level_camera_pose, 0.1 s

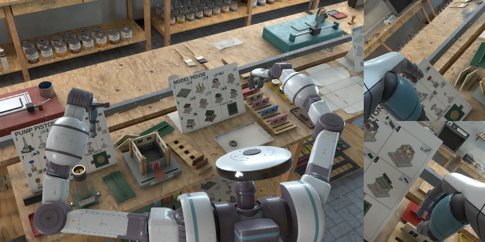R 451 1317 1805, -9 99 13, -53 -16 83, 8, tips 22 44 153, 34 72 155, 9 72 155. L -363 1145 1282, 0 100 0, 16 0 -99, 119, tips 22 14 152, 30 -130 154, 6 -130 154. Camera 1449, 2 66 75, 100 -3 0
R613829701491599513447484583008t500500500i500500500m500500500 L409786571500600500516500401119t500500500i500500500m500500500

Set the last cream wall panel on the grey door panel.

R618834707492599514452483586008
